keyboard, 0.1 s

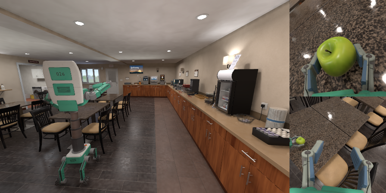R -1028 320 2064, -43 52 74, 87 2 49, 60. L -1398 742 2123, 28 45 85, 87 26 -43, 64. Base. Camera 1556, 0 19 98, 100 0 0

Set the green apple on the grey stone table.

L> f5 x9
